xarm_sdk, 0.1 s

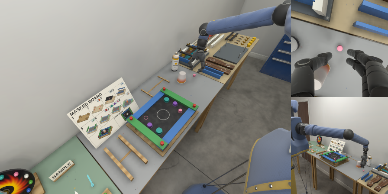R 605 -842 967, 0 1 -100, -100 -4 0, 43, tips 0 -34 176, 15 32 178, -15 32 178. Base. Camera 375 257 1773, 41 -53 -74, -83 -55 -7
arm.set_servo_cartesian([604.9, -842.5, 967.3, 179.9, 0.7, -87.8])
arm.set_gripper_position(241)
arm.move_thumb(0.0, -33.6, 176.3)
arm.move_index(15.2, 32.0, 178.0)
arm.move_middle(-15.2, 32.1, 178.4)
base.move(0.0, 0.0, 0.0)

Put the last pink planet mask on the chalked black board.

arm.set_servo_cartesian([604.7, -846.5, 961.6, 180.2, 0.3, -87.9])
arm.set_gripper_position(242)
arm.move_thumb(0.0, -33.7, 176.3)
arm.move_index(15.2, 31.7, 177.9)
arm.move_middle(-15.2, 32.0, 178.4)
base.move(0.1, 0.0, 0.0)
